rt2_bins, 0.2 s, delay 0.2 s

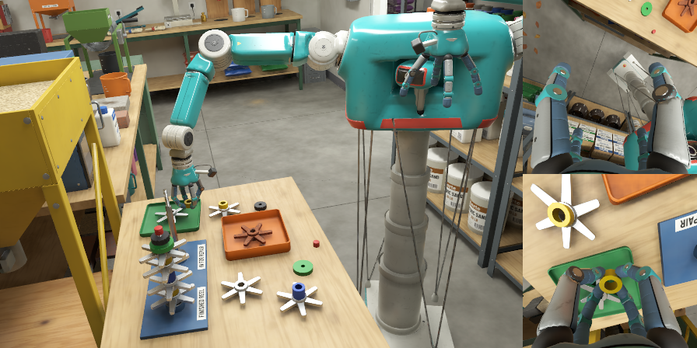R 273 -675 928, 0 0 -100, 69 -73 1, 23, tips 0 -18 123, 19 0 123, 0 19 123, -17 0 123. L 418 -18 1305, 0 0 -100, 0 -100 0, 126, tips 0 73 123, 73 0 123, 0 -73 123, -73 0 123. Base. Camera 1358 -209 1597, -87 -19 -46, -17 98 -8

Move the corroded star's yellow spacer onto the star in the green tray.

0 122 109 129 128 127 129 238 128 128 128 128 128 128 128 128 128 128 128 128 128 128 128 128 128 128 0 128 128 128 128 128 128 128 128 128 128 128 128 128 128 128
